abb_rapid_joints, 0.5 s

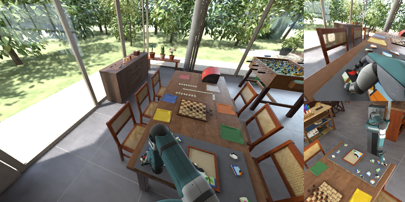R joints -32 76 111 -55 46, 466 299 787, 4 54 -84, 100 -5 2, 29, tips 16 16 124, 15 76 125, 6 44 74. Torso joints 778. Base. Camera 26 183 1744, 79 9 -61, 11 -99 0
MoveAbsJ [-32.4,75.9,110.6,-55.1,46.4], vmax, fine, tool0;
g_MoveTo 28.6;
Set_thumb [15.6,16.2,124.1];
Set_index [15.2,75.9,125.3];
Set_middle [6.3,43.7,73.9];
Set_torso [778.4];
Set_base [0.0,0.0,0.0];

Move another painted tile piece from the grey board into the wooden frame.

MoveAbsJ [-32.7,73.1,109.8,-47.1,35.2], vmax, fine, tool0;
g_MoveTo 12.2;
Set_thumb [15.7,28.7,122.1];
Set_index [16.5,64.2,123.4];
Set_middle [6.3,43.7,68.8];
